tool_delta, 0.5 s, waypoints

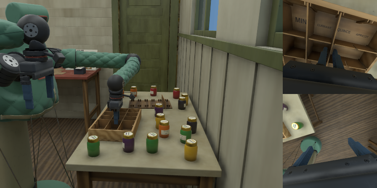R -312 213 727, 0 100 0, -14 0 -99, 110. L -129 476 1213, 0 100 0, -12 0 -99, 18. Base. Camera 526, 0 26 97, 100 0 0

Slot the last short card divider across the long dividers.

R500501500500500500500 L517469450500500511504 B500500500
